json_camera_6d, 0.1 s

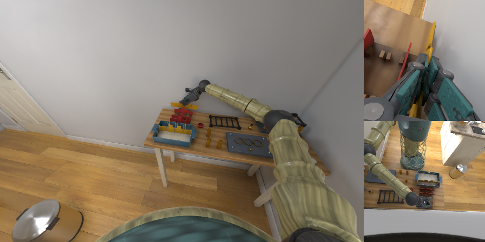R 14 -152 1007, -64 42 65, 23 -70 68, 3. Camera 643, 0 -76 -65
{"arm": {"position": [0.014, -0.152, 1.007], "rotation": [-0.735, -0.583, -0.347, 0.233, -0.697, 0.678], "gripper": 0.003}}

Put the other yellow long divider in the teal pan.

{"arm": {"position": [0.006, -0.163, 0.962], "rotation": [-0.741, -0.577, -0.343, 0.224, -0.694, 0.684], "gripper": 0.000}}
